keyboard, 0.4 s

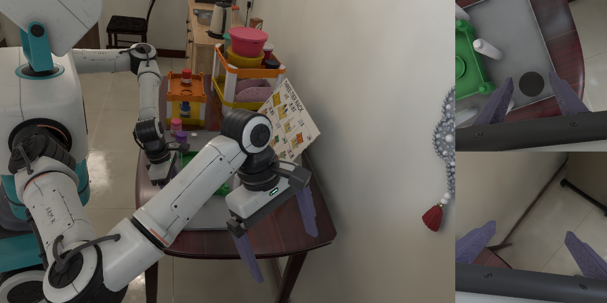R 168 517 429, 41 91 -10, -75 27 -60, 128. L -60 775 804, 34 94 -3, -8 0 -100, 67. Base. Camera 1626, 7 58 81, 99 -12 0

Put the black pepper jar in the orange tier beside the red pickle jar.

L> f33
